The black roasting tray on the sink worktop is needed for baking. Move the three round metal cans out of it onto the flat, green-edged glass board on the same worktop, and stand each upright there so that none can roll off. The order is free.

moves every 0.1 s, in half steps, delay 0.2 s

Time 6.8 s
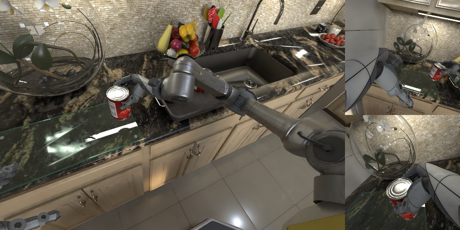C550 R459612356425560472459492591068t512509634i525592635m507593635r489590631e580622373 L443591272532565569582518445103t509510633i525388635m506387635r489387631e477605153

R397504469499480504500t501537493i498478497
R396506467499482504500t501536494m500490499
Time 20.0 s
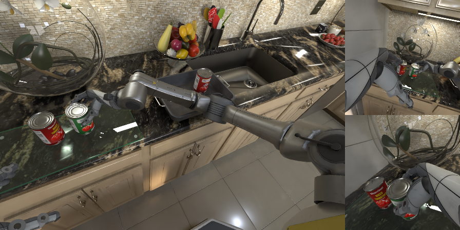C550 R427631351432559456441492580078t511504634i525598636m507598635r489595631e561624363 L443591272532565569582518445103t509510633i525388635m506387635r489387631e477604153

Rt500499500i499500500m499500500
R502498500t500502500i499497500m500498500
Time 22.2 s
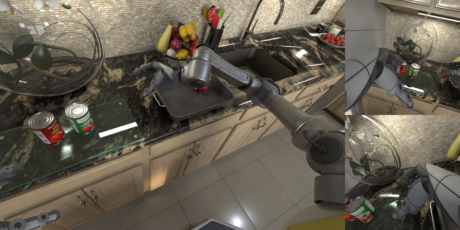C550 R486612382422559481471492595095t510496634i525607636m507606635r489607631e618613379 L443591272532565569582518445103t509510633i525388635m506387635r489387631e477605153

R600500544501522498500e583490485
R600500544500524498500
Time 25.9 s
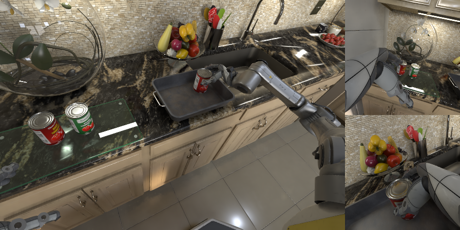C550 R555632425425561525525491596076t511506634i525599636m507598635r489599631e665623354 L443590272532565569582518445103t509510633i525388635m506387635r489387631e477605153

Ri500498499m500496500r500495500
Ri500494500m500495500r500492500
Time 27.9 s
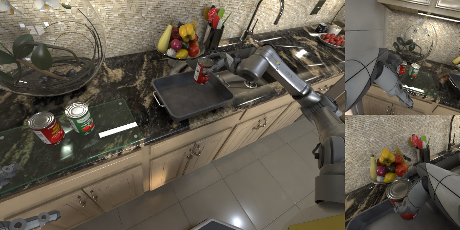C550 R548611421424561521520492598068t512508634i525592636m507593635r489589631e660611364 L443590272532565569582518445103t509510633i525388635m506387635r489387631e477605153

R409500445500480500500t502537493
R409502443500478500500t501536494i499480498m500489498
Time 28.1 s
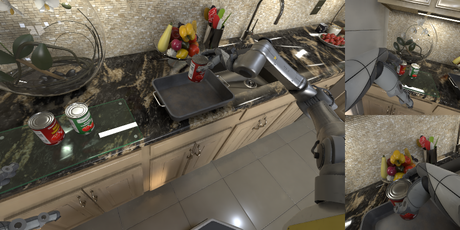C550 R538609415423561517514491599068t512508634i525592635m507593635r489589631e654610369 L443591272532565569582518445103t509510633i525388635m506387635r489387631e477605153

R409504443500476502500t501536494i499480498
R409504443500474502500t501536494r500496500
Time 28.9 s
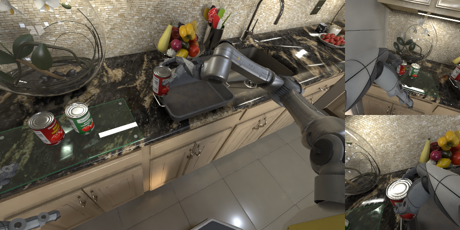C550 R497612391422561489479492597068t512508634i525592635m507593635r489589631e623609380 L443591272532565569582518445103t509510633i525388635m506387635r489387631e477604153

R407504443500478500500t501537494
R405504442500478500500t501537493
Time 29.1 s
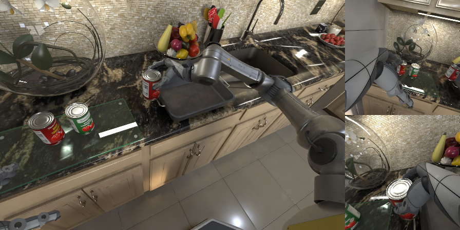C550 R486613385423561482471491595068t512508634i525592635m507593635r489589631e614611380 L443591272532565569582518445103t509510633i525388635m506387635r489387631e477604153

R406504441500480502500t501540492i498478497m499488498
R409508443499482502500t502540492
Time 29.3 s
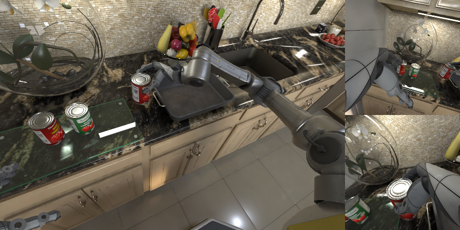C550 R476614379425561476463492593068t512508634i525592636m507592635r489589632e604613380 L443591272532565569582518445103t509510633i525388635m506387635r489387631e477604153

R416520447499486502500t502541492i498477497
R430532454500488502500t502541492
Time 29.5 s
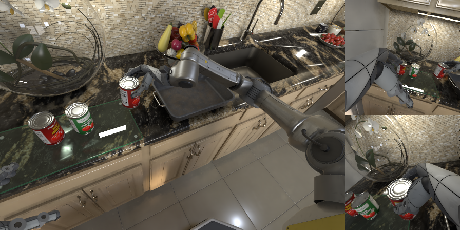C550 R466615373427561470457492590068t512508634i525592635m506592635r489589632e594615378 L443591272532565569582518445103t509510633i525388635m506387635r489387631e477604153

R452538467t501540492
R474536478t501540492i499478497
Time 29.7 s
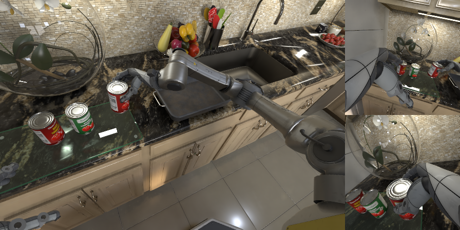C550 R457619368428561466452492587068t512508634i525592635m506592635r489589632e587618376 L443591272532565569582518445103t509510633i525388635m506387635r489387631e477604153

R488522487t501540492m500488498
Rt501540492
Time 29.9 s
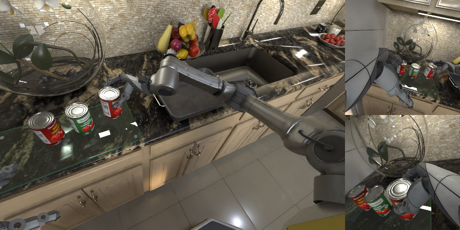C550 R452623365429561465450492586068t512508634i525592635m506592635r489589632e584620374 L443591272532565569582518445103t509510633i525388635m506387635r489387631e477604153

Rt501540492
Rt501539493
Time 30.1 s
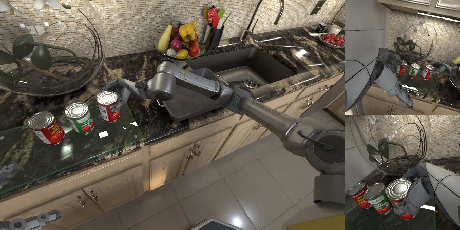C550 R451625365429561465450492586068t512508634i525592635m506592635r489589632e583621374 L443591272532565569582518445103t509510633i525388635m506387635r489387631e477604153

R503498497t501539493i498479498e492508494
R501508498t501538493
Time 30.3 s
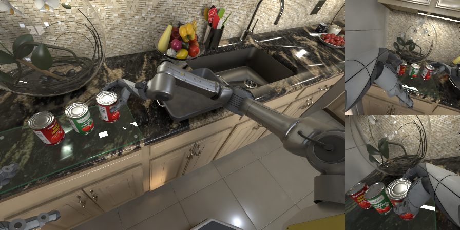C550 R451625365429561465451492586068t512508634i525592635m506592635r489589632e583621374 L443591272532565569582518445103t509510633i525388635m506387635r489387631e477604153

R501522498t500529496i499484499m500491499r500496500
R502522500t500510500i500494500m500497500r500499500
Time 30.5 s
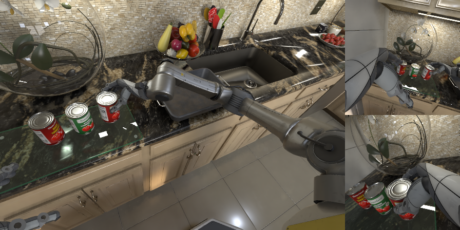C550 R451626364429561465450492586068t512508634i525592635m506592635r489589632e583623373 L443591272532565569582518445103t509510633i525388635m506387635r489387631e477604153

R504514499t500499500i501500500m500501500r500501500
R503506497i500501500
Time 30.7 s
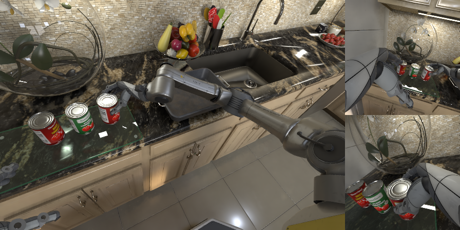C550 R451630365429561465450492586069t511507634i525592635m506593635r489589632e584624372 L443591272532565569582518445103t509510633i525388635m506387635r489387631e477604153

R503500497i500501500m500501500r500501500
Rt500501500i500501500m500501500r500501500
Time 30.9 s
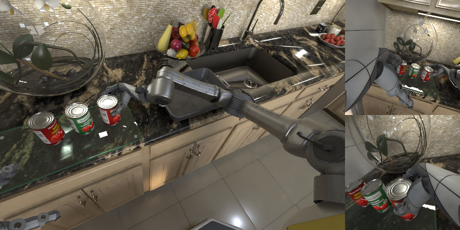C550 R451630365428561465450491586072t511505634i525593635m506594635r489590632e584624372 L443590272532565569582518445103t509510633i525388635m506387635r489387631e477604153

Rt500498500i500502500m500503500r500504500
Rt499494500i500506500m500507500r500509500
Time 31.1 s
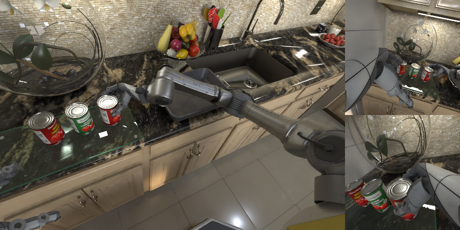C550 R451630365429561465451491586073t511505634i525594635m506594635r489590632e584624372 L443590272532565569582518445103t509510633i525388635m506387635r489387631e477604153

Rt499493500i500508500m500507500r500510500
Rt500499500i500503500m500502500r500505500
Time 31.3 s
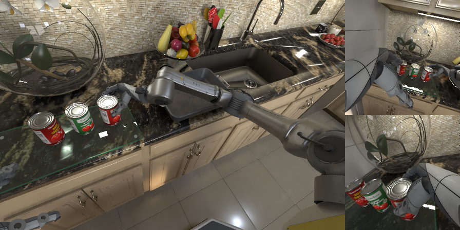C550 R451631365429561465451492586077t511503634i525597636m506597635r489594632e584624372 L443591272532565569582518445103t509510633i525388635m506387635r489387631e477604153

R511478501t500499500i500503500m500503500r500504500
R520454507t500497500i500505500m500505500r500506500
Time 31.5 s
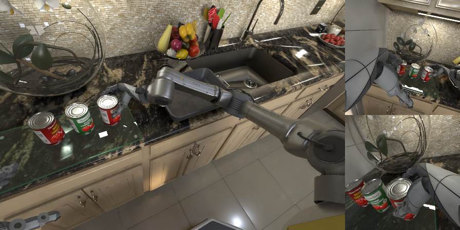C550 R451631365429561465451492586086t510499634i525601636m506601635r489600632e584624372 L443591272532565569582518445103t509510633i525388635m506387635r489387631e477604153

R532432512t499493500i500508500m500509500r500509500
R543418516t499491499i499506500m500510500r500510499
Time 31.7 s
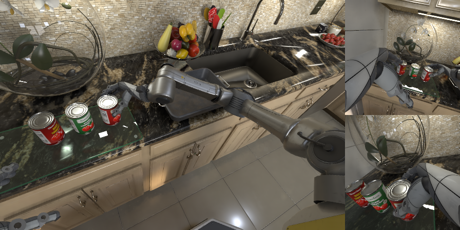C550 R453626366428561465451491587088t510499634i525603636m506603635r489602632e586622374 L443591272532565569582518445103t509510633i525388635m506387635r489387631e477604153

R557420512i500505500r500508499e533458525
R568428509i500504499e547462523
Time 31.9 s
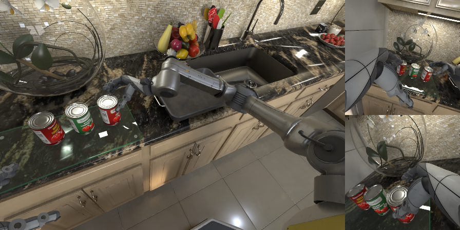C550 R457618367428561465451491587099t509494634i525609636m506609636r489609632e589617377 L443591272532565569582518445103t509510633i525388635m506387635r489387631e477604153

R576444505r500502500e556468519
R577460501t500499500
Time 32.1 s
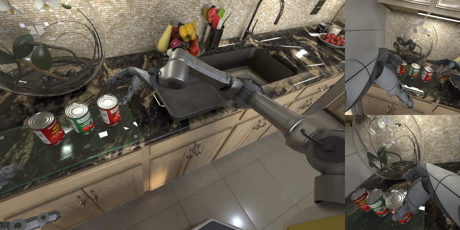C550 R465610369428561466451491587104t509491633i525611635m506613636r489613631e594613380 L443591272532565569582518445103t509510633i525388635m506387635r489387631e477605153

R565472498
R551480497i500503499
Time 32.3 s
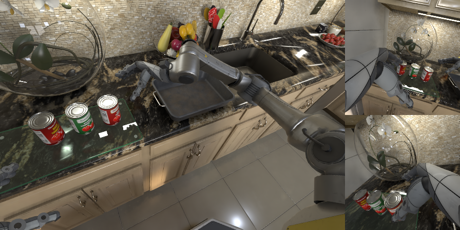C550 R473605369428561466451491587104t509490633i525610636m506613636r489614631e602609381 L443590272532565569582518445103t509510633i525388635m506387635r489387631e477605153

R531488498
hold
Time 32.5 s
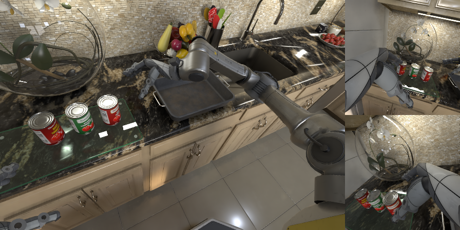C550 R478603369428560466451491587104t509490633i525610636m506613636r489614631e607607382 L443590272532565569582518445103t509510633i525388635m506387635r489387631e477605153

R503498497
hold
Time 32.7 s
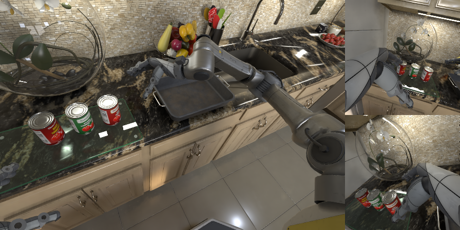C550 R480603369428561465451491587104t509490633i525610636m506613636r489614631e609606382 L443590272532565569582518445103t509510633i525388635m506387635r489387631e477605153

hold
hold
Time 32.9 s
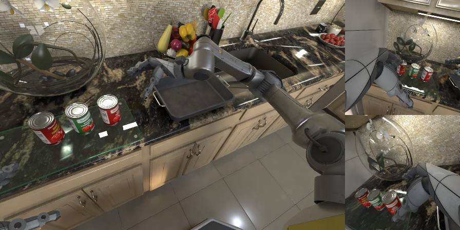C550 R480603369429561465451491587104t509490633i525610636m506613636r489614631e609606382 L443591272532565569582518445103t509510633i525388635m506387635r489387631e477605153

hold
hold
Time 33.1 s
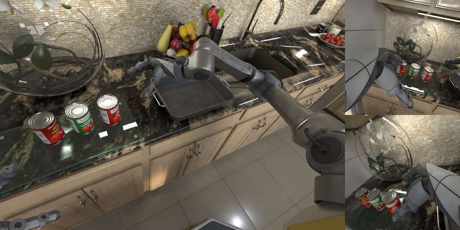C550 R480603369429561465451491587104t509490633i525610636m506613636r489614631e609606382 L443590272532565569582518445103t509510633i525388635m506387635r489387631e477605153

hold
hold
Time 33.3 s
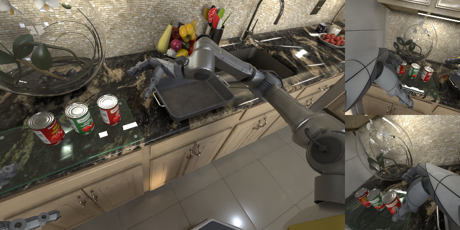C550 R480603369429561465451491587104t509490633i525610636m506613636r489614631e609606382 L443590272532565569582518445103t509510633i525388635m506387635r489387631e477605153

hold
hold
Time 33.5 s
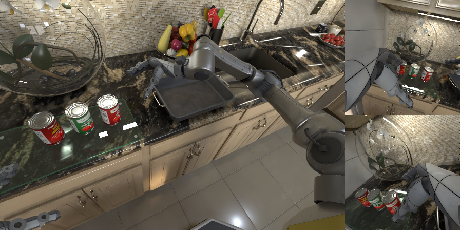C550 R480603369429561465451492586104t509490633i525610636m506613636r489614631e609606382 L443591272532565569582518445103t509510633i525388635m506387635r489387631e477605153

done
